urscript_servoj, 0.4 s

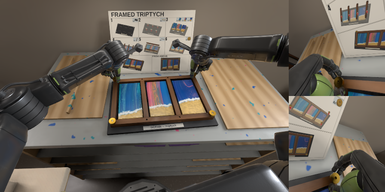R joints 108 57 -122 99 -121 77 -79, 529 -399 53, -1 0 -100, 61 -80 0, 26, tips 15 26 124, 24 67 126, 6 67 125, -10 40 65, -22 39 58. L joints 78 4 -79 71 38 -92 85, 599 -17 55, 1 -1 -100, -93 -37 0, 26, tips 15 -27 124, 23 -68 125, 6 -68 125, -10 -40 65, -22 -40 59. Torso joints 381. Base. Head -16 50. Camera 98 -23 495, 62 -17 -77, -27 -96 0
servoj([1.8874, 1.0033, -2.1278, 1.7272, -2.1093, 1.3361, -1.3824]) # right
rq_move(187) # right
set_thumb([0.015, 0.026, 0.124]) # right
set_index([0.024, 0.067, 0.126]) # right
set_middle([0.006, 0.067, 0.125]) # right
set_ring([-0.010, 0.040, 0.065]) # right
set_little([-0.022, 0.039, 0.058]) # right
servoj([1.3673, 0.0612, -1.3824, 1.2313, 0.6698, -1.6034, 1.4825]) # left
rq_move(186) # left
set_thumb([0.015, -0.027, 0.124]) # left
set_index([0.023, -0.068, 0.125]) # left
set_middle([0.006, -0.068, 0.125]) # left
set_ring([-0.010, -0.040, 0.065]) # left
set_little([-0.022, -0.040, 0.059]) # left
set_torso([0.381])
set_base([0.000, 0.000, 0.0000])
set_head([-0.2716, 0.8714])

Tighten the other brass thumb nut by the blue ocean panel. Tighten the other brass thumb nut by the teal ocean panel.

servoj([1.8935, 1.0239, -2.1257, 1.7438, -2.1219, 1.2997, -1.4488]) # right
rq_move(240) # right
set_thumb([0.015, 0.032, 0.124]) # right
set_index([0.023, 0.064, 0.125]) # right
set_middle([0.007, 0.063, 0.125]) # right
set_ring([-0.010, 0.040, 0.066]) # right
set_little([-0.021, 0.039, 0.060]) # right
servoj([1.4291, 0.0375, -1.4789, 1.1893, 0.7506, -1.6111, 1.5885]) # left
rq_move(198) # left
set_thumb([0.015, -0.029, 0.124]) # left
set_index([0.023, -0.065, 0.125]) # left
set_middle([0.006, -0.065, 0.125]) # left
set_ring([-0.010, -0.040, 0.066]) # left
set_little([-0.021, -0.039, 0.060]) # left
set_head([-0.2696, 0.8714])
